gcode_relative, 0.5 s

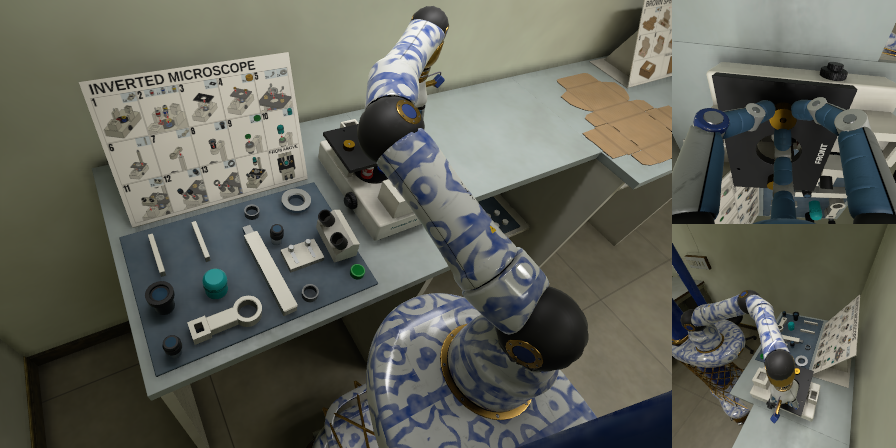R 603 -141 149, 0 1 -100, -92 40 0, 20, tips 0 -18 146, 15 8 145, -16 8 145. Base. Camera 11 409 754, 50 -37 -78, -44 -89 14

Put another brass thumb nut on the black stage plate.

G91 G1 X0.0 Y0.7 Z0.1 A0.1 B0.0 C-0.9 S27.2
M100 (thumb) -1.0 -17.5 7.5
M100 (index) 19.7 11.1 9.4
M100 (middle) -17.6 11.0 8.8
